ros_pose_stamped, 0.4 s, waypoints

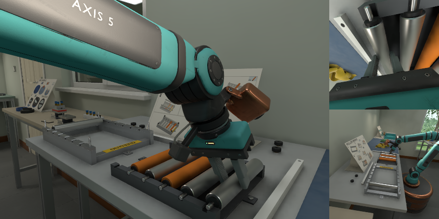R 426 -177 42, 31 -30 -90, 32 93 -20, 31. Camera 14 -207 248, 91 39 -16, 39 -92 -1
pose: {position: {x: 0.4260, y: -0.1765, z: 0.0416}, orientation: {x: 0.142, y: 0.965, z: -0.129, w: 0.180}}
gripper: {position: 0.0313}

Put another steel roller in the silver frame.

pose: {position: {x: 0.4259, y: -0.1770, z: 0.0417}, orientation: {x: 0.142, y: 0.964, z: -0.133, w: 0.183}}
gripper: {position: 0.0463}
